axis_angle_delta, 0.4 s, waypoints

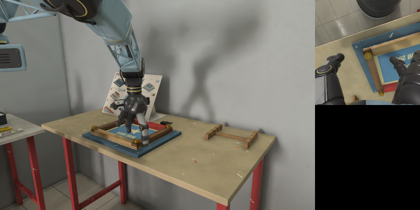R 535 -122 80, 0 2 -100, -1 100 2, 134, tips 0 -80 176, 30 125 157, 0 77 178, -30 123 159. Camera 168 -948 433, 48 84 -25, 86 -50 -2

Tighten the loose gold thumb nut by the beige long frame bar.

position: 0.0 0.0 0.4; rotation: 0.00 -0.01 1.00 24.6; gripper: 10.8; thumb: 0.0 1.1 0.0; index: 0.0 0.0 0.0; middle: 0.0 -1.7 0.0; ring: 0.0 0.2 -0.2
